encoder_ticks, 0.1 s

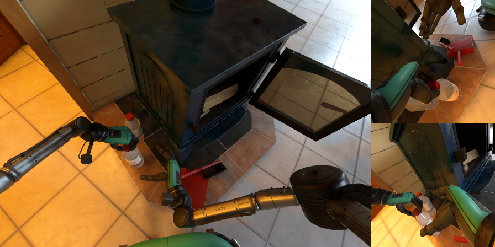R joints 63 26 -109 89 -53 -70 -171, 477 32 382, 52 73 -44, 84 -54 7, 96, tips 15 -12 123, 21 106 124, 3 107 125, -13 106 122, -28 104 102. L joints 64 29 -60 56 93 -51 -85, 573 138 307, -1 0 -100, -9 100 0, 23, tips 15 -26 124, 22 -63 125, 4 -66 125, -12 -56 120, -28 -61 110. Torso joints 13. Camera 296 -15 978, 48 -14 -87, -15 -99 8
2760,2344,802,3066,1440,1247,101,96,15,-12,123,21,106,124,3,107,125,-13,106,122,-28,104,102,2777,2376,1362,2690,3108,1463,1085,23,15,-26,124,22,-63,125,4,-66,125,-12,-56,120,-28,-61,110,13

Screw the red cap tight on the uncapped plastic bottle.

2760,2344,802,3066,1440,1247,101,95,15,-12,123,21,106,124,3,103,126,-13,106,122,-28,105,102,2777,2378,1362,2692,3108,1463,1087,8,17,-61,111,20,-46,119,5,-50,118,-12,-56,120,-28,-61,110,13
